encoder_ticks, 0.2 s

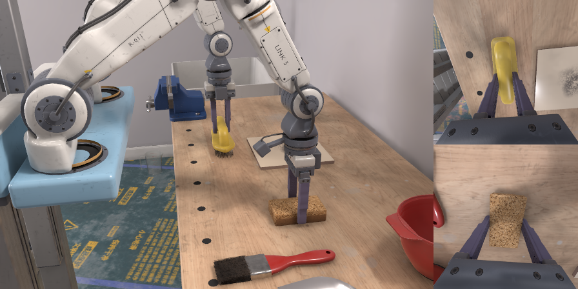R joints -5 47 104 0 29 5, 713 -146 19, 0 0 -100, 0 100 0, 61. L joints 9 30 131 0 20 -99, 602 236 63, 0 0 -100, 100 0 0, 25. Torso joints 781. Camera 470 -896 519, 9 91 -41, 99 -12 -4
1989,2580,3235,2046,2380,2109,61,2151,2386,3533,2051,2272,917,25,781

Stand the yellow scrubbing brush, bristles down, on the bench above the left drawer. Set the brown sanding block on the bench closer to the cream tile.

1988,2572,3237,2046,2386,2110,51,2153,2375,3529,2050,2288,915,0,781
